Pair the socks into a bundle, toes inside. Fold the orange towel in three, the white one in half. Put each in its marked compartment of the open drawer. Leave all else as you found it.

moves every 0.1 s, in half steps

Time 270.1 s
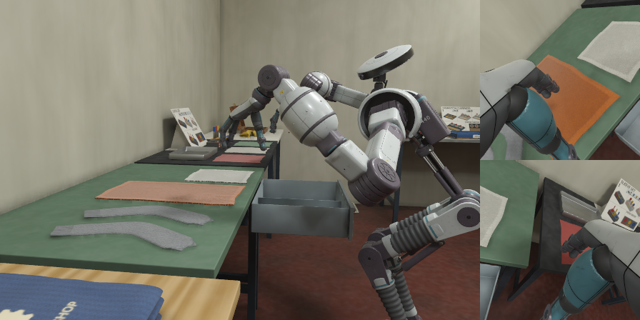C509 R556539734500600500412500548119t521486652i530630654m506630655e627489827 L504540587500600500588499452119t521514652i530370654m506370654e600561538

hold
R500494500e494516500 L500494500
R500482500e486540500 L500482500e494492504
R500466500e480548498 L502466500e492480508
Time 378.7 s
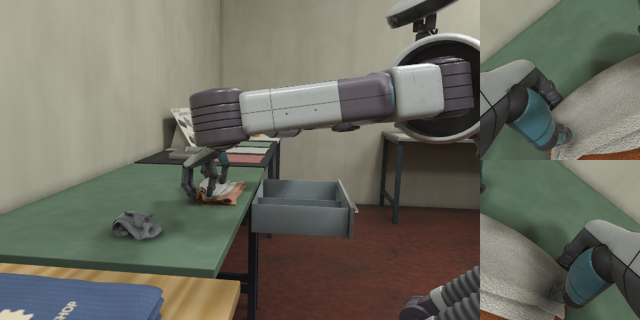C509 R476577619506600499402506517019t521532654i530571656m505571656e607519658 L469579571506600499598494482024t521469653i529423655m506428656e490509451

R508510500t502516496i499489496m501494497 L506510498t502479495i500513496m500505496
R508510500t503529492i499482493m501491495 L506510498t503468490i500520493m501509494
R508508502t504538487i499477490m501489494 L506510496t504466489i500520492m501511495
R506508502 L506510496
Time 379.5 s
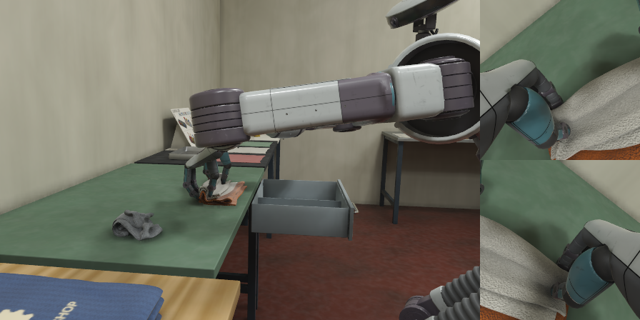C509 R478577619506600499402506518010t522537653i534566654m505569655e608519659 L470579571506600499598494482013t521463653i529429653m505430654e490510451

R506492502t505535487i499477490m501488494 L506492498m501511495
R512472498i491482492e510480510 L512472496t504467488i500519493m501512495e498482496
R516446496m501488495e514470514 L518450494e496472494
R522428496t503536487i495479491e516466514 L522430494i500519492e496466494
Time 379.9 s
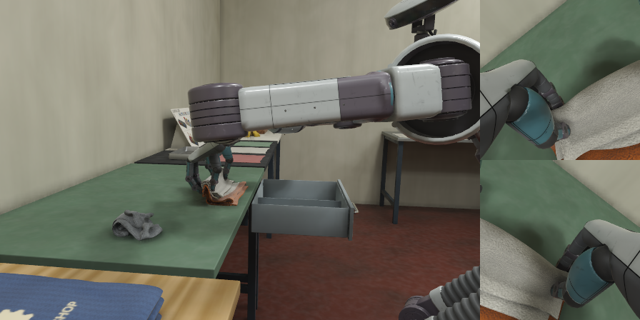C509 R481570619506600499402506517009t519538653i527566654m505568654e610515661 L473572571506600499598494482012t521463653i529430654m505431654e490507450

R524420497i501477490e516464514 L524422495t504466488m501512495e498464496
R524420497m501488495e516462512 L522420496e496464496
R522424496t505537486i500477489m501487494e512464512 L524426497i498519492e500466498
R520428496e512466510 L522428496t503465487e500468500
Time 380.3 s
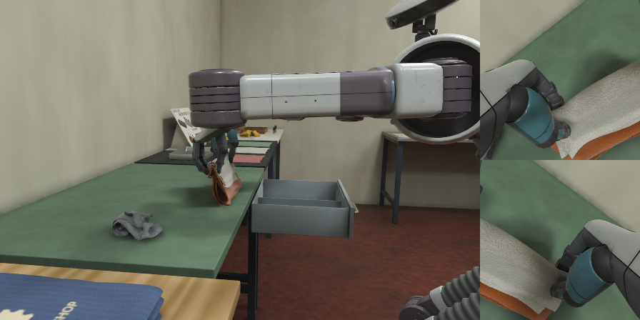C509 R486554618506600500402506517009t520537654i529566655m505567655e613508663 L478555570505600499598495482012t522463653i529430654m505431654e490500449

R518438498i500476490e510470508 L518440496i499520492m501512495e500472500
R514456498 L514456496e500480502
R506476498 L506476498e500488502
R500490500498500500500t505538486m501487494 Li498520492m501513494
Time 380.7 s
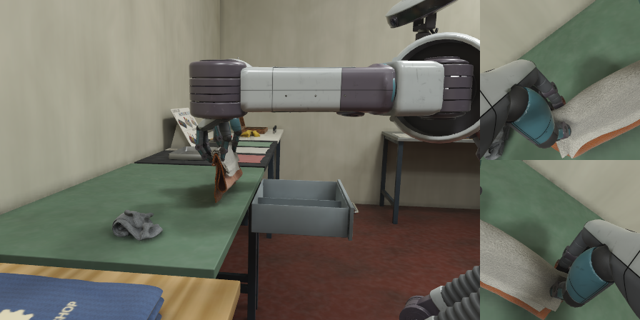C509 R488546617506600499402506517008t520537654i529564655m505567655e615503664 L480547569505600499598494483012t522464653i531431654m505431655e490495449

R500502500t505539486i499477489 Lt503464487
hold
Ri499476489
Rm502487494 Lt503463486i498520491m501513494
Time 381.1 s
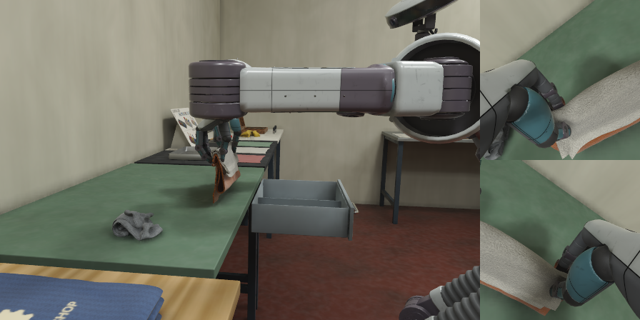C509 R488546618506600499402506517008t520537654i529565655m505566655e615503665 L480547569506600499598494482012t522464654i530432654m505432655e490495449

R500500500t505540485
hold
hold
hold
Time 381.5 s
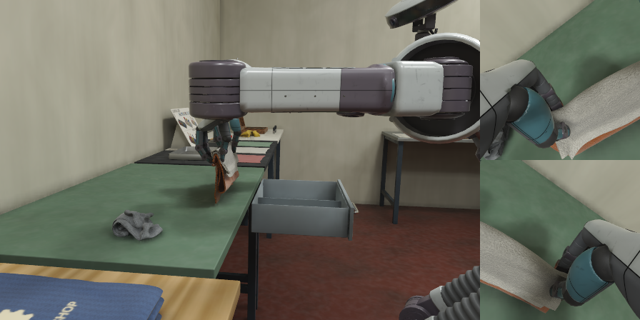C509 R488546617506600499402506518008t520537654i529565655m506566655e615504665 L480547569506600499598494482011t520464654i527432654m505432654e490495449

hold
hold
hold
hold
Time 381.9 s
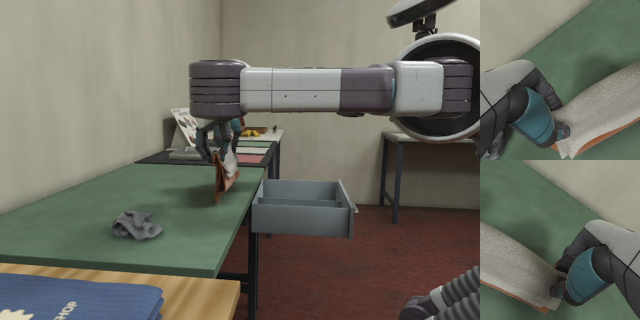C509 R488546617506600499402506518008t520537654i529565655m506566655e615504665 L480547569506600499598494482011t520464654i526432654m505432654e490495449

hold
hold
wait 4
R520498514500506500500 L510498518500506500500
R541498529500514500500 L519498540500514500500
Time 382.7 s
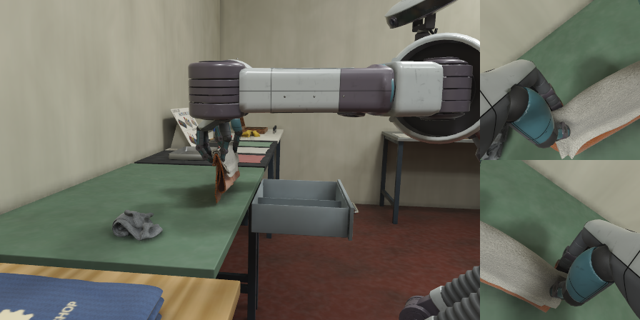C509 R490546619506600499402506520008t520537654i529565655m506566655e616504665 L481547571506600499598494479011t520464654i526432654m505432654e489495450

R565496549502522502500 L529496565500522502500
R581494560502528502500 L534494581500528504500e495494560
R591492566500532502500m500486493e591492530 L540492591502532504500e496492568
R595494564500532502500e595490526 L542492593502534504500e498494572
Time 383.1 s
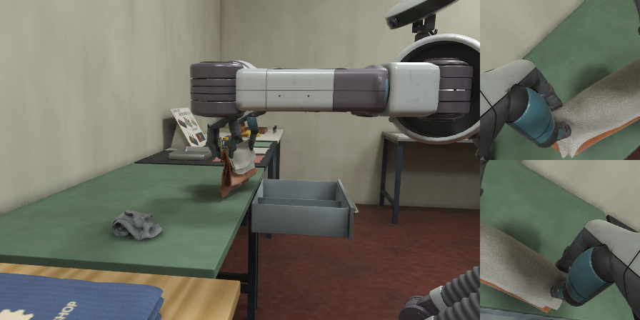C509 R507545632503600498409504540008t519537654i529564655m505567655e632503671 L488546588503600498591496460011t522464654i526431654m505433654e488495462

R595492564502534502500e596490522 L542492595502534502500e500498570
R595496564502534502500i499475489e594492516 L544496597504534502500e502500572
R595496562502536502500e592492512 L546496599504536502500e504502572
R599500560502536500500e590494508 L550498599504538502500t502463486i503521491e506502570
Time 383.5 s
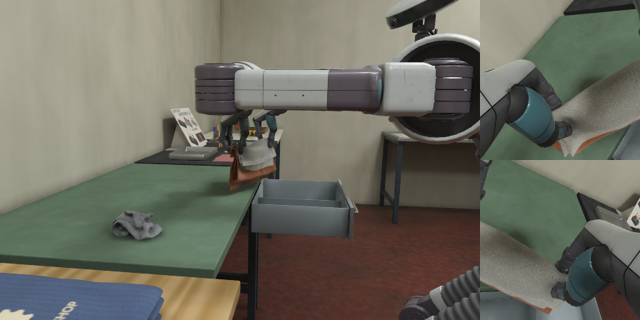C509 R527544645500600499421501562008t517536654i531563655m504567655e652502675 L497546609501600498579498438010t525463654i526431654m505434654e489494478

R599500554502538500500t508541485e584494504 L554500599504538502500e510504574
R597502550500540500500m502485493e580492502 L556500599504538502500e514506576
R595504542500540498500 L558502599504540500500e516508576
R593508538500538498500 L558506597502540500500e518510574
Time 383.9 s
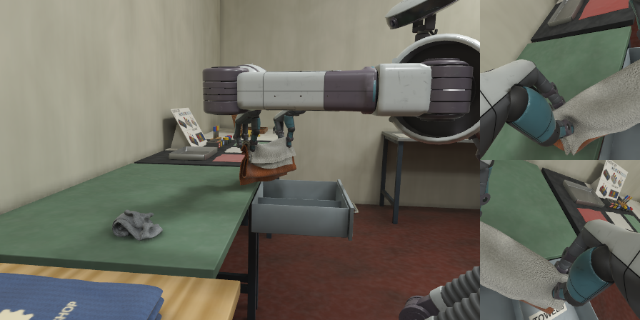C509 R547544655500600499442500581007t515536654i531562655m504566655e670500675 L509546629500600499558499419009t529463654i531431654m505435654e492495494

R589508534500538498500 L560506595502540500500e522510577
R589508532500540498500t510542485 L562506593502540500500e526512579
R589508530500540498500 L562506593502540500500e528512575
R589508528500540498500 L562510593502540500500i497522491m501510495e534514581
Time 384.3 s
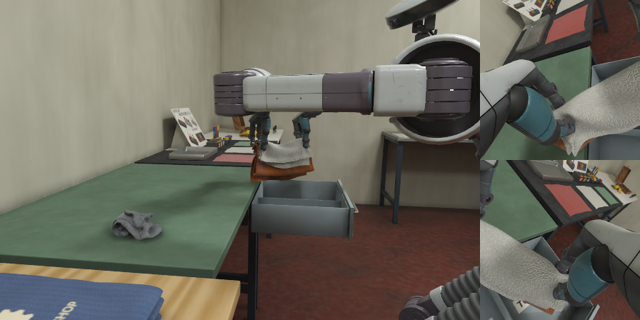C509 R566546662499600499466500594007t514536654i531561655m504567656e684499674 L522548649500600498533499406008t531462654i531431654m505436653e497496511

R589508530500538498500 L562508593504540500500e538514583
R587510528500538498500 L562510593504540500500e542516581
R582524520500540498500 L556524583502538498500t497464486i504524490m502509496e542522573
R570540508500540498500t512542485 L550540571502538498500
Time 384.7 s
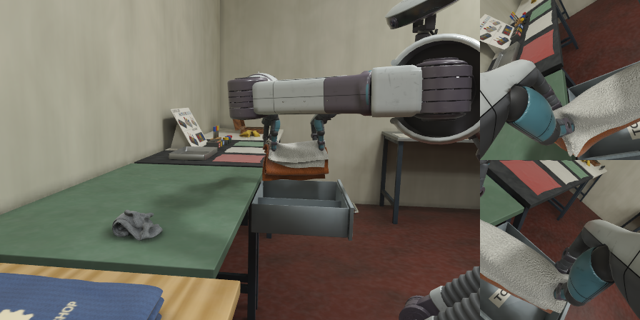C509 R583550667499600499494501600007t512536654i531561654m504567656e697498671 L535551667500600499506499400006t531461654i525430655m506437653e506499528

R548564485500534498500 L533564543502534500500
R525582467500526498500 L518584514502526500500
R509590456500520496500m503484493 L504592490502518500500e500556488
R501590456500514496500 L496592478502512500500e494550480
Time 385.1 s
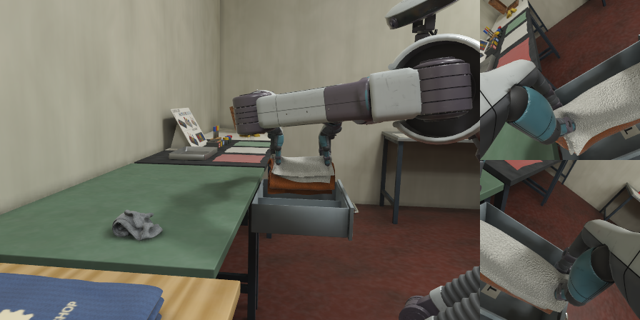C509 R588566661500600500512500599007t512537654i531561654m504567656e696503671 L539568669499600500488500401006t532460654i525430655m506438653e510510533

R499588458 L491590472500508500500e491546470
R499590464500502500500 L491590470
R500590486502500500500 L492590488502500500500
R504588510504500498500e492524500 L496588512506498500500
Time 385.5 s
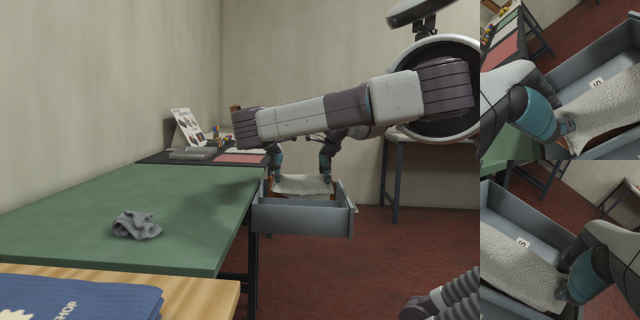C509 R588585656500600501514499599007t512537654i531561654m505567656e690510672 L539586666500600501485501401006t533460654i525430655m506438653e510520528

R507582534504500498500e500514498 L499584534506498498500
R509574548506500498500e508512498 L499574548506500500500
R511566552506498498500e510512496 L501566552506500500500
R511560552506498500500e510508496 L501560552508498500500
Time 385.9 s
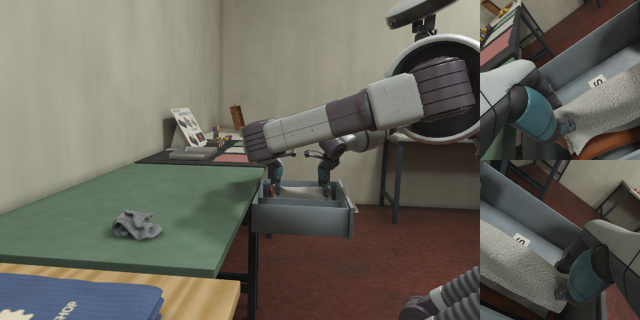C509 R589599666501600505514495599007t512537654i531561654m505567657e690513671 L541601676501600504485505401006t533460653i525430655m506438653e517530535

R511554552506498500500 L499556550508498500500
R511552548506500500500 L499552550508498502500
R509544544506500500500t513542485 L499546544506498502500i504525490m500509495
R509536538 L497536536
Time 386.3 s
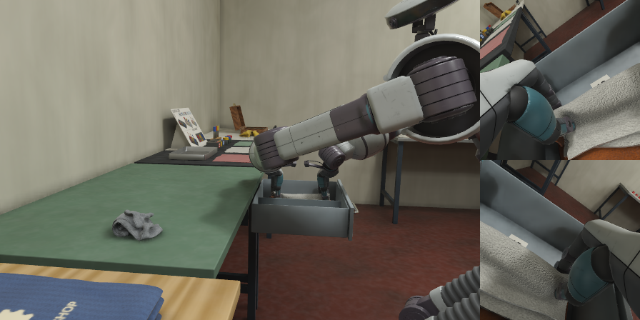C509 R591609676501600509515491599007t512537654i531561654m505568657e691515671 L543611686502600508486508401006t532460653i524430655m505438653e528536543

R506522522502498498500 L496522522504500500500t494465486
hold
hold
hold
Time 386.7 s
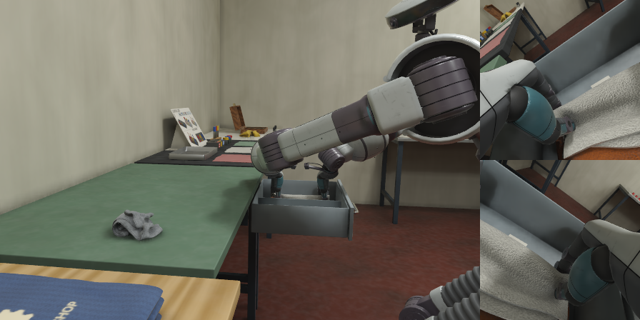C509 R591611678502600509514491599007t512537654i531561654m505568657e691515671 L543612688502600509485510402005t532459653i524429655m504438653e531538546

hold
hold
R504498512500500500500t513541486 L492498512t494466487m502509496
R505492524t511526492i498493496m501495495 L494492522t492479493i505514495m501497499
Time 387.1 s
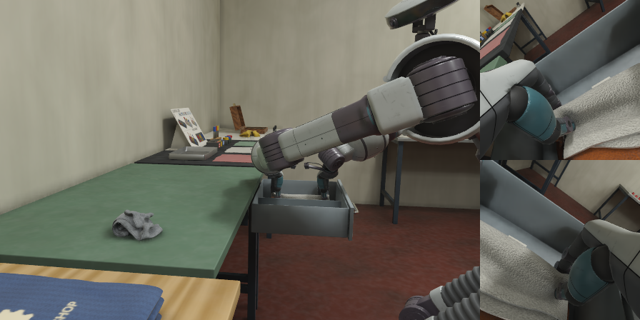C509 R591610679501600509515490598007t512537654i531561655m505568657e691515671 L543611689502600510485510402006t532460654i525429655m505437654e532538547

R507490528t509496500i499520503m501511498 L495490526t490506499i505488500m501477502
R506490522500498500500t510478500i500539501m501533498 L496492522t489525500i503470500m501464501e516486520
R502490516t508473500i500537499m501531499 L498492516t489529500i501473499m501470500
R500492512t503478499i500524497m501521499 L498494510t495524499i501478498m501481499
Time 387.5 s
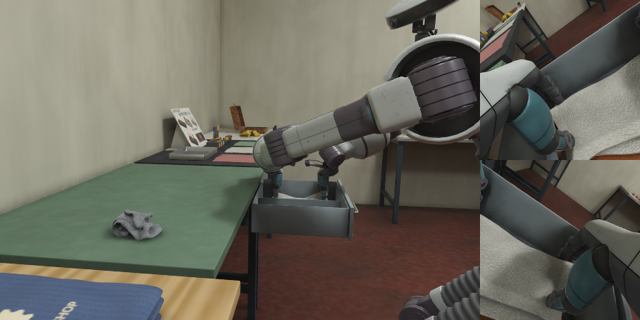C509 R593608684501600509514491599063t522516654i530600656m506600655e694513670 L543610693502600509485510402062t522484654i529401655m506402655e536536551

Rt500492499i500508498m500508499 Lt499509499i501492499m500492499
R500496502m500502500 L498496502t500501500i500498500
R498480498i500499500 L500476500t501498500
R498458496t500501500 L500450498i500501500m499497500
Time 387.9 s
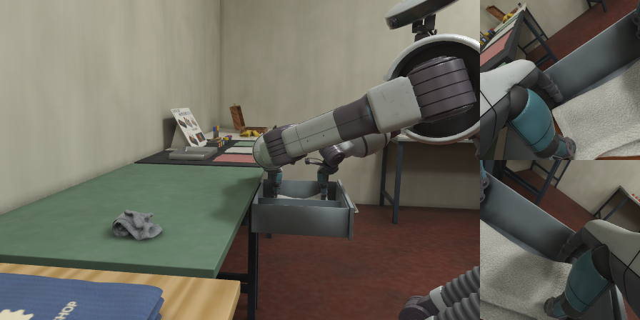C509 R592605684501600509514490599071t521512653i530604654m506604655e694513670 L542607694501600510486510402070t521488653i530396655m506398654e535535551

R498432492498500500500 L500420494498500502500
R498414492496500500500e518466498 L500400490496500502500m500499500e462438493
R498400492496500502500 L498386490494500500500
R498396492496500500500 L498384488m500501500
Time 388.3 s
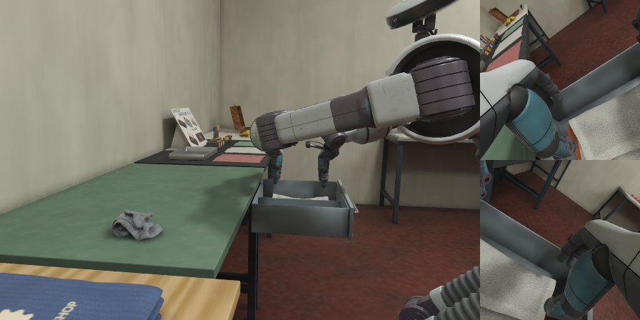C509 R592587682500600507514493599071t522512653i530603654m506604655e698507670 L542586692500600507485507401070t522487653i530397654m506396654e528524550

R500396498496500500500 L493390476496500500500
R500396508496500500500 L481398460496500500500e451442467
R503402526 L465422437e439456445
R507410546498502500500 L452450417496502498500e432472422
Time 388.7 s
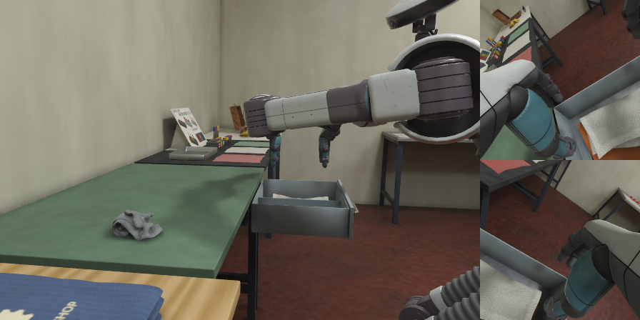C509 R593566685500600505514495599070t522512653i530603654m506604655e703501669 L537567682500600506486505401070t522487653i530397654m505397654e518513542

R509426562 L442478403
R510442568 L440490399498502498500
R509458560 L440496399498504498500e440502399
R507472544 L440498399
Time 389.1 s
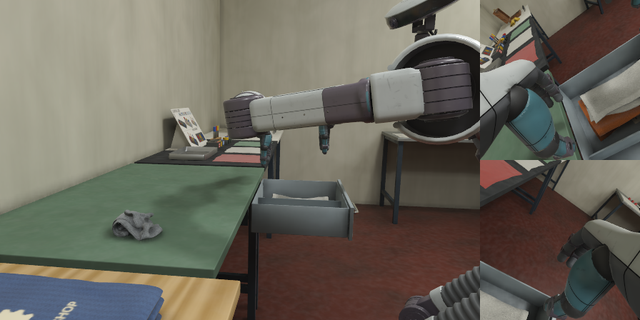C509 R594555698501600504514496599070t522513653i530603654m506604655e707498668 L525564661500600505483505402070t522487653i530397654m505397654e504512522

R503484524 L440496399498502500500
L440498397498502500500
L440496397e462498399
L440498397498504498500e468496401
